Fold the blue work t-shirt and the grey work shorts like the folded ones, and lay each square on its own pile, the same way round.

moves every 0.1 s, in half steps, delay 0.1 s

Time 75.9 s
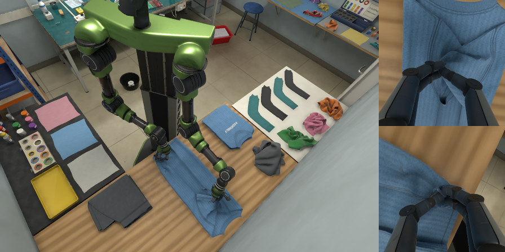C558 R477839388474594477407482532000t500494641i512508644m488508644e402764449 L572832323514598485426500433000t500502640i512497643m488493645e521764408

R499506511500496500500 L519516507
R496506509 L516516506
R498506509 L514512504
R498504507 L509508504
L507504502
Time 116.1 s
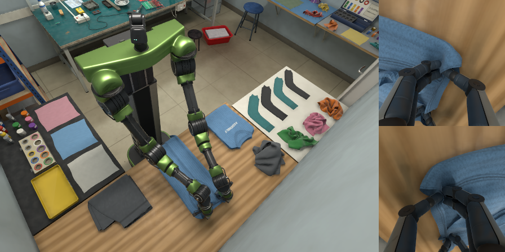C558 R550844305498600504448496585000t500493642i512508644m488508644e474777371 L580844327496600503578505438000t500507642i512491644m488493644e535769415

R489488512 L491488513
R485480515500498500500 L486480516500502500500
R479470521t500516492m500488495 L481470522
R476460526501496502500 L477460527502504499500i500515494
R470454532501496502500i500487494 L473452535502504499500
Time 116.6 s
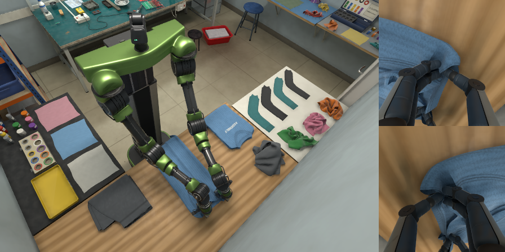C558 R548841307498600504447496585000t500493642i512508644m488507644e471780373 L578841329496600503578505437000t500507642i512491645m488493644e534774419

R468448534501496502500m500487494 L469446538502504499500m500512495
R465444537501496502500 L466444541500504500500
R463442540500496500500 L465444543500504500500
R464442541500494500500 L465444545500504500500t500484492
R462444542 L465444543500504500500
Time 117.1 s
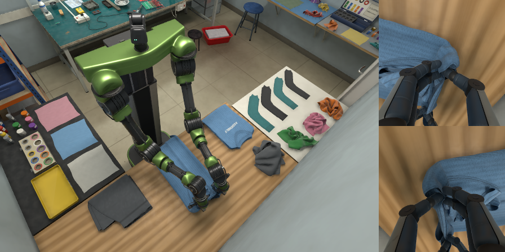C558 R541830314497600503445495583000t500494642i512508644m488507644e465786379 L572830337497600503576504435000t500507642i512491645m488493644e529782427

R464444541500496500500 L465444543500504500500
R462446542500496500500 L463444544500504500500i500515493
R464444541499496498500 L465444543499506498500m500512494
R462444542499496498500 L465444543
R464444541498496499500 L465446545499504498500
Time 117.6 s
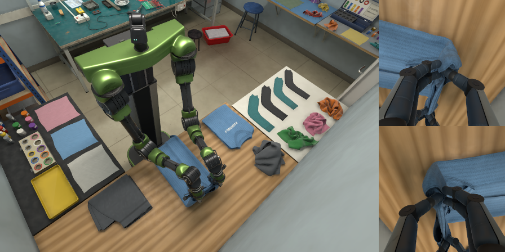C558 R534818323498600503442497581000t500494642i512508644m488507644e459791384 L564818346498600502574503433000t500506642i512491645m488493644e525788435

R465446543498494501500 L463446544500504500500
R465446543 L463446544500504500500
R463446544500496500500 L463446544500504500500
R463448544499496498500 L465448545499504498500
R465450543499496498500 L465450543499504498500
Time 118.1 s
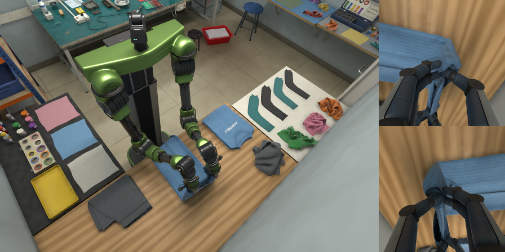C558 R526807332499600501439498580000t500494642i512508644m488507644e454793388 L557807355499600501572502430000t500506642i512491645m488493644e521791440

R468454540500496500500 L466454541499504498500
R473460537500496500500 L469458536500504500500
R478466531 L475466530
R482472524500498500500 L482474524500502500500
R486480516500498500500 L487482518
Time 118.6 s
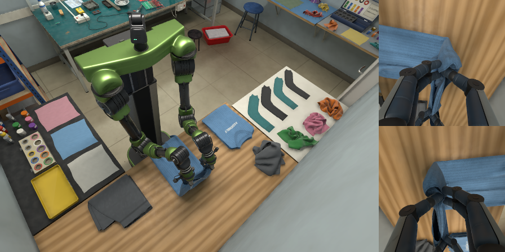C558 R520798340500600500437500578000t500494642i512508644m488507644e452795391 L550797364500600500569500428000t500506642i512491645m488493644e519793443

R491488511 L491488511
L494492508
R497496505
hold
hold
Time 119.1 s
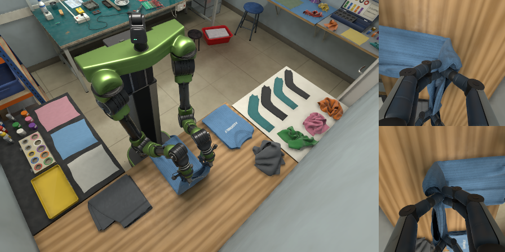C558 R518795342500600500436500577000t500494642i512508644m488507644e452795391 L548795366500600500569500428000t500506642i512491645m488493644e518793443

hold
hold
hold
L500500500
hold
hold
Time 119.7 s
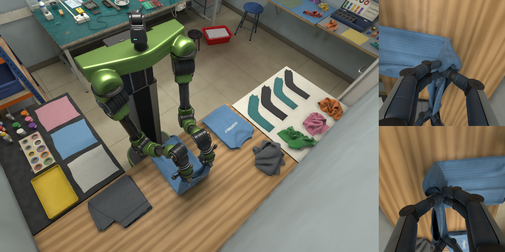C558 R518795343500600501436500577000t500494642i512508644m488507644e452795391 L548795366500600500569500428000t500506642i512491645m488493644e518793443

hold
L498498501
hold
B497500501
B488500500
B472500500
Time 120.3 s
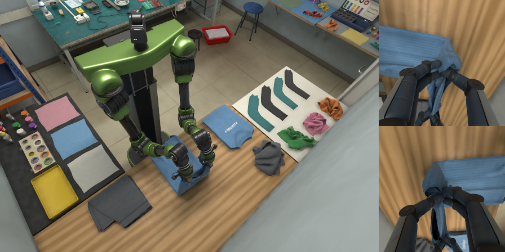C558 R518795343500600501436499577000t500494642i512508644m488507644e452795392 L548795366500600501569501428000t500506642i512491645m488493644e518793443

B457500499
B446500499
B442500499
B444500499
B453500499
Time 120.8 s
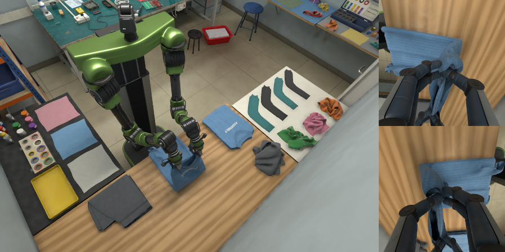C558 R501794363500600500437500577000t500494642i512508644m488507644e437795409 L531794386500600500569500428000t500506642i512491645m488493644e504793460

B467500499
B483500500
hold
hold
hold
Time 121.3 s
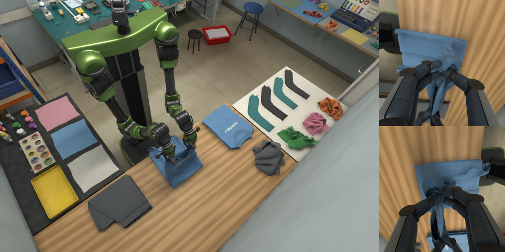C558 R494795371500600500437500577000t500494642i512508644m488507644e428795420 L524795394500600500569500428000t500506642i512491645m488493644e495793471

hold
hold
hold
hold
hold
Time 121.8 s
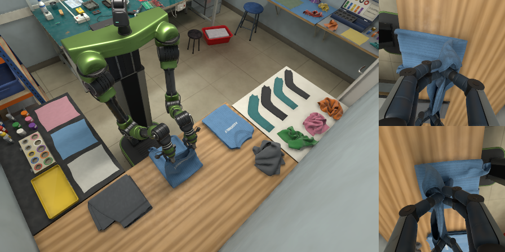C558 R494795371500600500437500577000t500494642i512508644m488507644e428795420 L524795394500600500569500428000t500506642i512491645m488493644e495793471

hold
hold
hold
hold
hold
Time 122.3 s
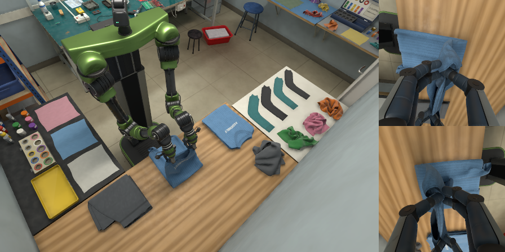C558 R494795371500600501437500577000t500494642i512508644m488507644e428795420 L525795394500600500569500428000t500506642i512491645m488493644e495793471

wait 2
R497500503 L497500503
R496502507 L496502507
R491508513 L491506513
R487512518 L487510518
R480518524 L480516524500502500500
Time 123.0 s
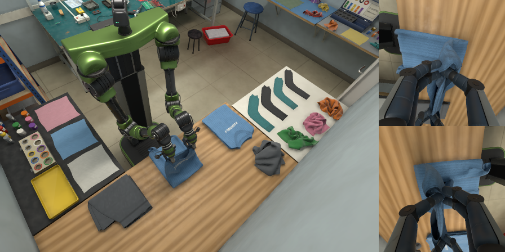C558 R494796372500600501437500577000t500494642i512508644m488507644e427795420 L524796395500600500569500428000t500506642i512491645m488493644e494793472

R477524529 L475520530
R473530535 L471526537500502500500
R468534540 L468530540
R465538543 L465534545500502500500
R465540545 L463536546
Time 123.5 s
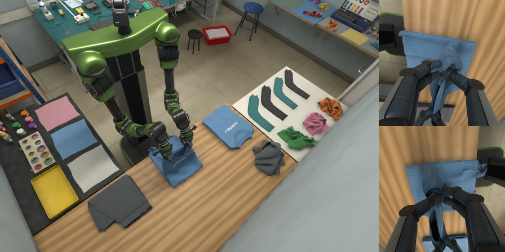C558 R488802378500600500437500577000t500494642i512508644m488507644e420798426 L518801401500600500568500427000t500506642i512491645m488493644e491796480

R465540543 L463538546500504500500
R465540543 L463540546
R464540541 L463540544
R465540543500498500500 L463540546
R464540541 L463540546498502501500
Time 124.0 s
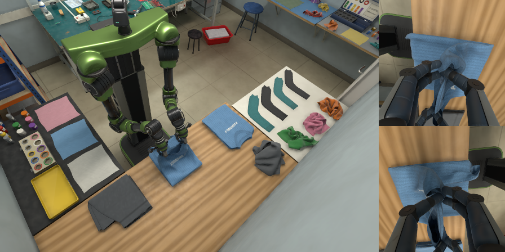C558 R481811387500600500437500577000t500494642i512508644m488507644e407801434 L511809411500600500567500426000t500506642i512491645m488493644e487800494

R466542541 L463540546
R466542541500498500500 L463542544
R466542541 L463544544500500500500
R466542541500498500500 L463544544
R465542539500498500500 L463544544
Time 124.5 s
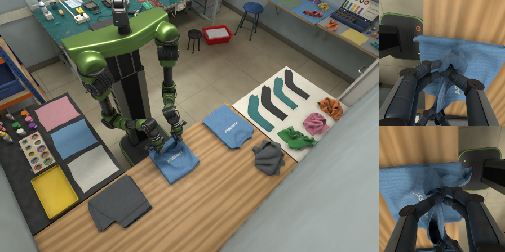C558 R474820396500600500436500576000t500494642i512508644m488507644e393801441 L503819420500600500566500425000t500506642i512491645m488493644e485801509

R467542538 L462544542
R467540538500498500500 L464546541
R471538535500498500500 L467542538
R473534530 L471538535
R478528525500498500500 L477530529
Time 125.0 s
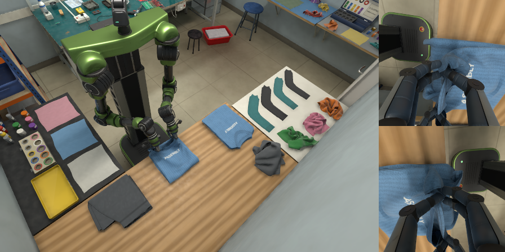C558 R468829404500600500434500575000t500494642i512508644m488507644e380798445 L496828429500600500566500425000t500506642i512491645m488493644e485800523

R483522520 L479526523
R487514514 L486518516
R492510509 L491512511
hold
hold
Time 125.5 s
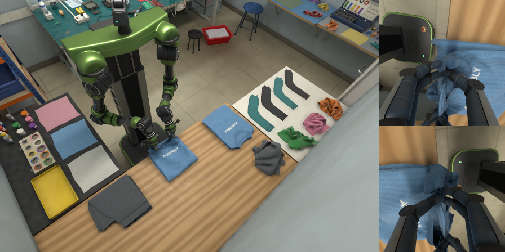C558 R465833407500600500434500575000t500494642i512508644m488507644e373797446 L492833433500600500566500425000t500506642i512491645m488493644e486799530

hold
hold
hold
R498500501
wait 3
L499500502
R497500503 L497500503
R493502506 L494502508
R489504513 L489504513
R485506519 L483506520
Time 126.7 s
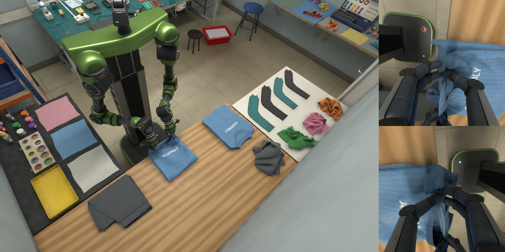C558 R464833408500600500434500575000t500494642i512508644m488507644e373796447 L492833433500600500566500425000t500506642i512491645m488493644e487798530

R481508522 L480508524
R479510523 L479512527
R478512525 L479514527
R478514525 L479516527
R478516525 L478516525
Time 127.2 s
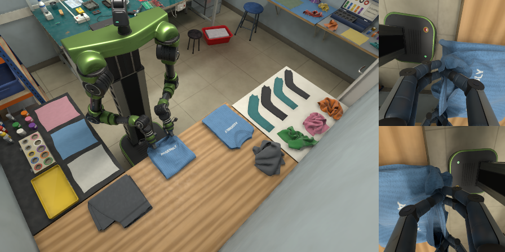C558 R461835412500600500434500575000t500494642i512508644m488507644e367795446 L488835438500600500566500425000t500506642i512491645m488493644e489797535

R479518523 L478518525
R483520521 L479518523
R485520519 L483518520
R488516516 L488514516
R491512511 L491512511
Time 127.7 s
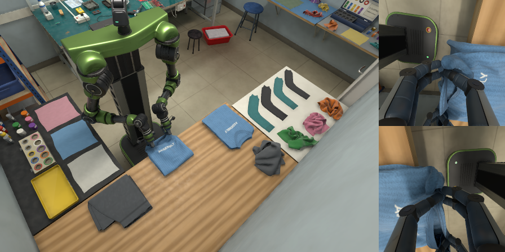C558 R457839417500600500434500575000t500494642i512508644m488507644e361792445 L484839443500600500566500425000t500506642i512491645m488493644e493795539

hold
R499502502
hold
hold
hold
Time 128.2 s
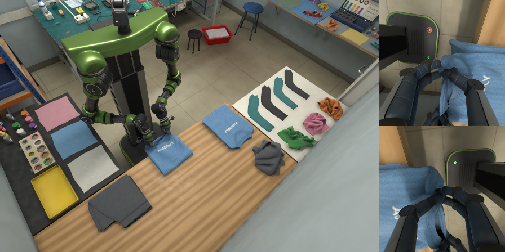C558 R456841418500600500434500575000t500494642i512508644m488507644e359791444 L483840444500600500566500425000t500506642i512491645m488493644e494795540

hold
hold
L500500500
hold
hold
hold
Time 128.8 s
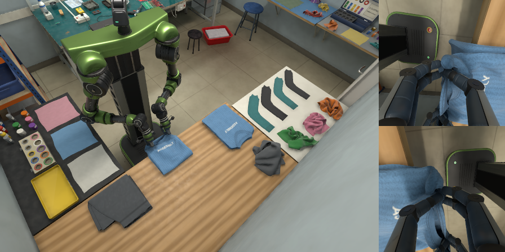C558 R456841418500600500434500575000t500494642i512508644m488507644e359791444 L483840444500600500566500425000t500506642i512491645m488493644e494795540

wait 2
R500498500 L500498500
R502496499 L501496498
R503492497 L503492495
R505488495 L507488494
R507482490 L508482491
R511476488 L511478488
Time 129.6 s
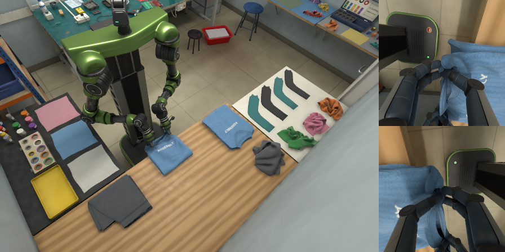C558 R456839417500600500434500575000t500494642i512508644m488507644e360792444 L484839443500600500566500425000t500506642i512491645m488493644e493795540

R513472486 L512472484
R514468484 L515468481
R517464479 L519464478
R520460476 L523460477
R523456473 L526456474
